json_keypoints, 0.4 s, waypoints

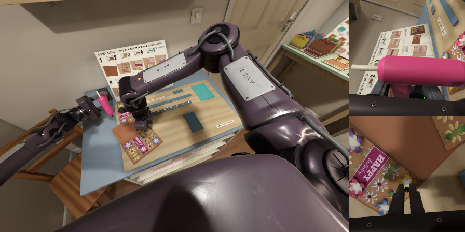R 457 -7 48, 0 0 -100, 89 -45 0, 9. L 659 136 143, 51 -85 -11, -21 0 -98, 48. Base. Head -23 55. Camera 124 -26 599, 53 -22 -82, -38 -92 0
{"right": {"points": [457.5, -6.3, 168.1, 444.5, -0.4, 48.1, 470.1, -13.2, 48.1]}, "left": {"points": [598.4, 239.0, 156.4, 652.3, 136.4, 110.3, 666.5, 136.5, 176.5]}, "base": [0.0, 0.0, 0.000], "head": [-0.395, 0.959]}

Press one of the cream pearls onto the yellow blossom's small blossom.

{"right": {"points": [457.3, -5.6, 158.0, 445.2, -0.4, 38.0, 468.6, -11.8, 38.0]}, "left": {"points": [598.1, 238.9, 156.9, 652.2, 136.4, 111.2, 666.1, 136.4, 176.8]}, "base": [0.0, -0.1, 0.000]}
